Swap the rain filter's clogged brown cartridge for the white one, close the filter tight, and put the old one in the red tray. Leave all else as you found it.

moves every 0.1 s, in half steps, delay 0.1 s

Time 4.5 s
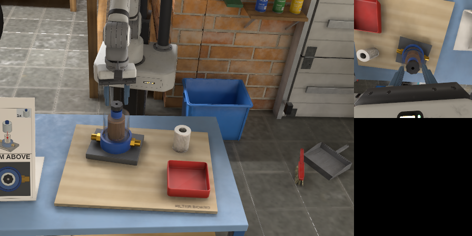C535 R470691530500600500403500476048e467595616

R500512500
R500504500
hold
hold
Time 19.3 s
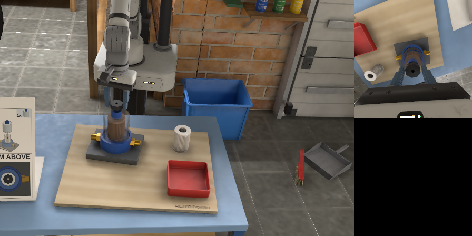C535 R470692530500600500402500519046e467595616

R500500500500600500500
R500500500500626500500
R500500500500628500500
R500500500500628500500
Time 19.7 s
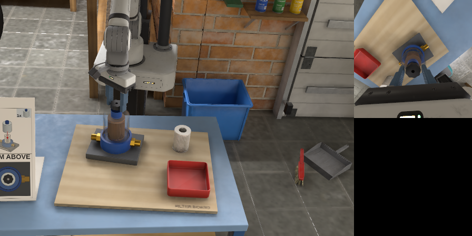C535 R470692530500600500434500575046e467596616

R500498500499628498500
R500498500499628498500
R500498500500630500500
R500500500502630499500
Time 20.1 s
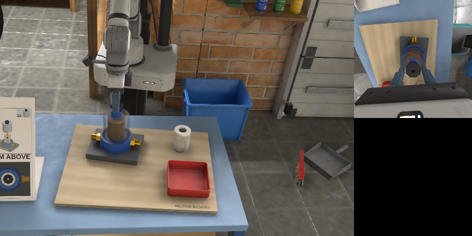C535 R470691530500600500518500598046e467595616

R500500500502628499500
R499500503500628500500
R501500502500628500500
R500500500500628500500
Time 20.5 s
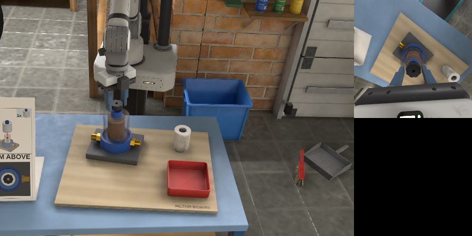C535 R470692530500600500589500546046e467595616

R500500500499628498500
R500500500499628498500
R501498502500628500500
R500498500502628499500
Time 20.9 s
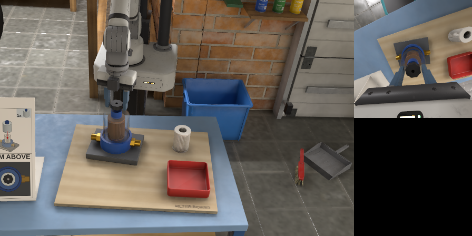C535 R470692530500600500592500460046e467595616

R500500500502628499500
R500500500500628500500
R500500500500628500500
R500500500500628500500
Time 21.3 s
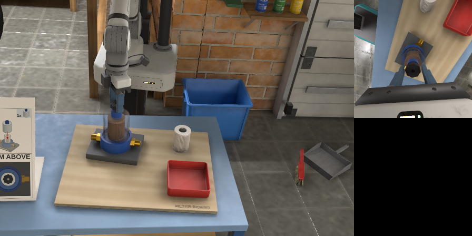C535 R470692530500600500515500401046e467596616

R500500500499620498460
R500500500500580500460
R500498500500534500460
R500498500500506500460
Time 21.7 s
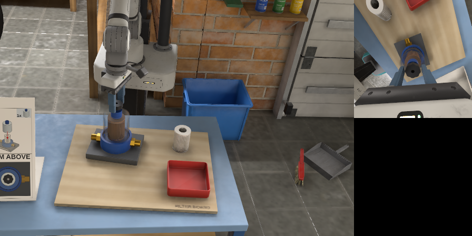C535 R470692530500600500459500409039e467596616

R500500500498500501463
hold
R500500500500490500500
R500500500500448500500
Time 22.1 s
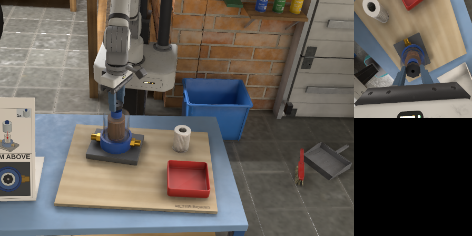C535 R470692530500600500460500408036e467596616

R500500500500404500500
R500500500500378500500
R500498500500372500500
R500498500500372500500
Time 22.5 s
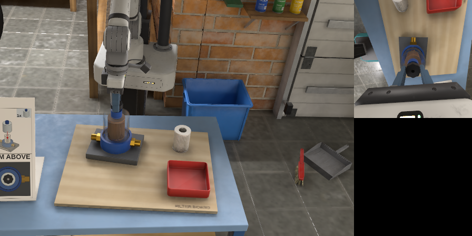C535 R470692530500600500523500403036e467596616

R500498500500372500500
R500498500500372500500
R500498500498372501500
R500500500498372501500
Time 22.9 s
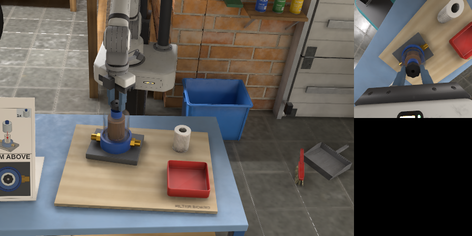C535 R470692530500600500595500467036e467596616

R500500500500370500500
R500500500500370500500
R500500500500372500500
R500500500500372500500
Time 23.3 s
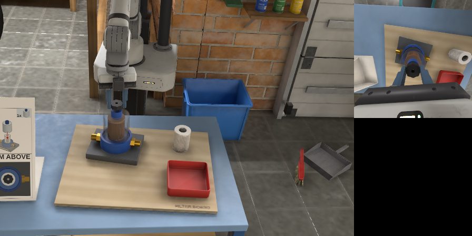C535 R470691530500600500590500544036e467596616

R500498500500372500500
R500498500498372501500
R500498500498372501500
R500498500500370500500
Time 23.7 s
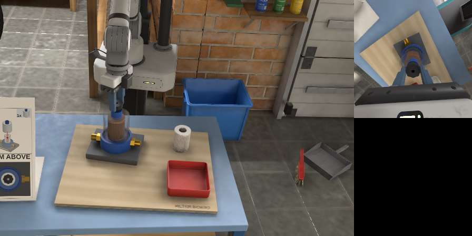C535 R470691530500600500510500599036e467595616

R500496500500370500500
R500496500498372501500
R499496498498372501500
R499496498500372500500
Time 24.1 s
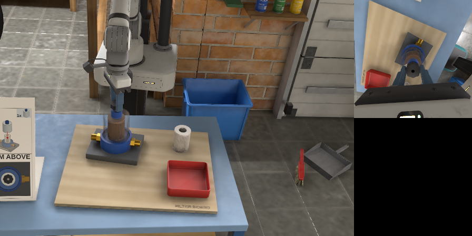C535 R470691530500600500428500570036e467595616

R500496500500380500500
R500498500500422500500
R500498500500468500500
R500498500500494500500
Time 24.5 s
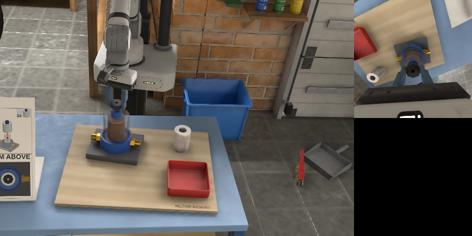C535 R470691530500600500402500520036e467595616

hold
hold
R497480499
R492460492
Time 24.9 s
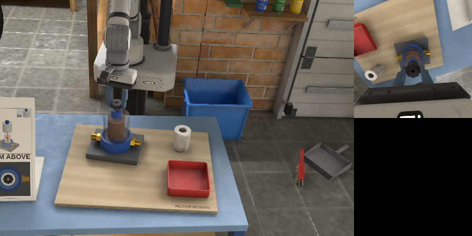C535 R470690530500600500402500520036e467595616

R477454473497504499500
R462470449500506500500
R449500428500508500500
R442530423500510500500
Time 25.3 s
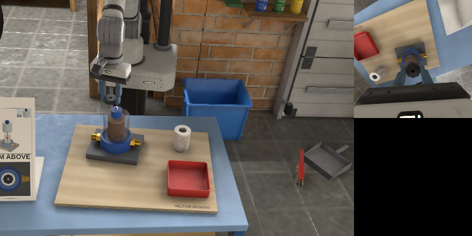C535 R463683521500600500403500523036e465599611

R446560432500510500500
R456582445500508500500
R471598458498506501500
R478604470
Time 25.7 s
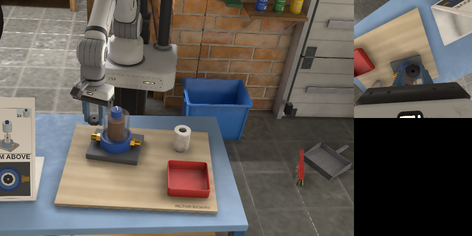C535 R454699509500600501404500529036e460610597

R485608480498502501500
R490610487
R495608493
R497600497
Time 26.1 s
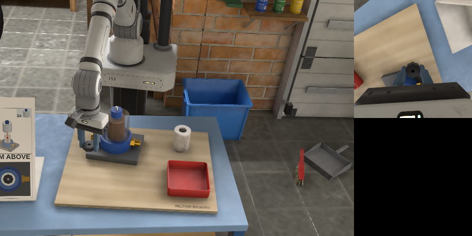C535 R452721506500600500404500529036e459619589

R498578501
R498554501
R500526500
R500512500500502500515
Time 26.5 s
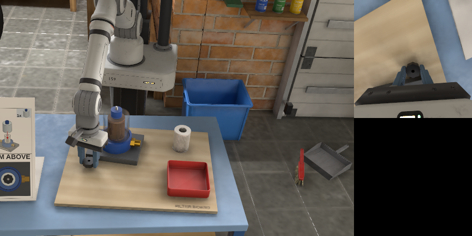C535 R451734506500600500404500530036e458625585

hold
hold
hold
hold
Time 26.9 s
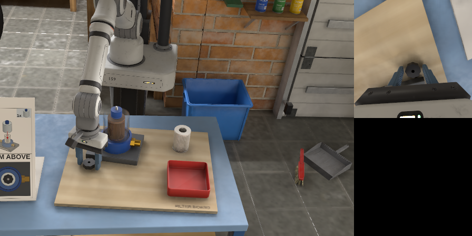C535 R451734506500600500405500530051e458625584

hold
R500478500
R501452502
R501422502
R504404505500500500497
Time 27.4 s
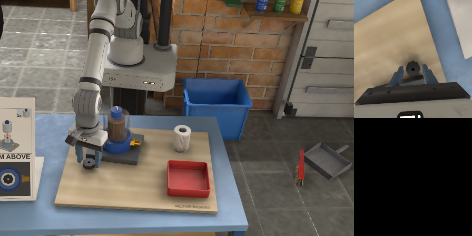C535 R451728506500600500405500530051e459621587

R505394507
R509392511
R514394518
R520396526
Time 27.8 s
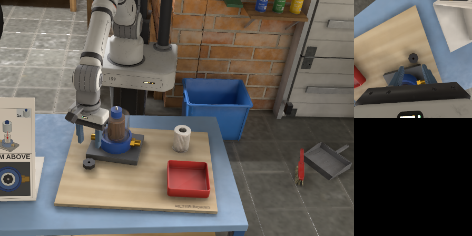C535 R453707507500600499405500530048e460612595

R528404538
R537414549
R548436564
R556458574
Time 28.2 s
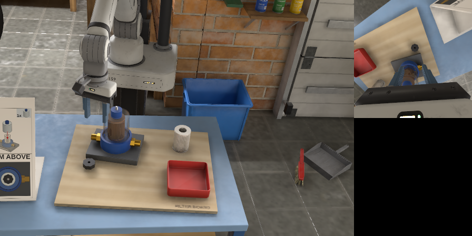C535 R459688516500600499405500530048e464601608

R553490573
R546516561
R528546538
R512562517
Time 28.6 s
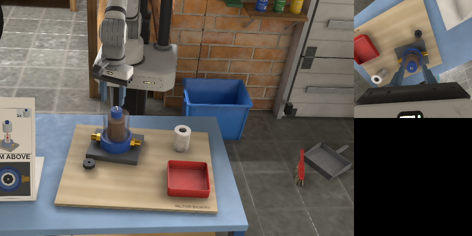C535 R469687529500600499405500530048e467595617

R502562504
R500544500
R500522500
R500506500
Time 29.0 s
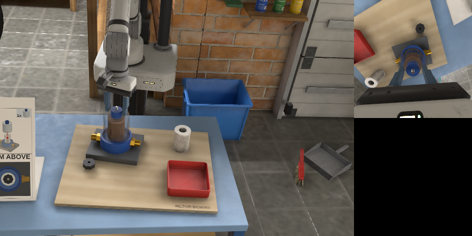C535 R470698530500600500405500530048e467597614

hold
hold
hold
R500500500500500500460
R500500500500500500460
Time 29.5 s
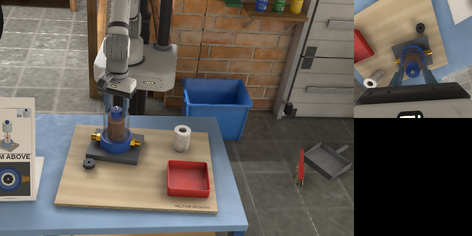C535 R470698530500600500405500530046e467597614

R500500500500500500460
R500500500500500500460
R500500500500500500465
hold
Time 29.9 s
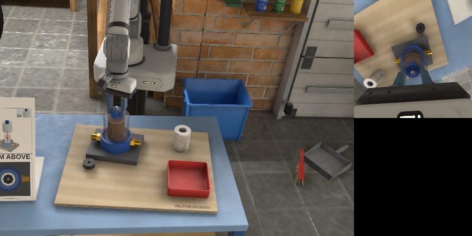C535 R470698530500600500405500530034e467597613

R500486500
R500464500
R500432500
R500404500
R500384500
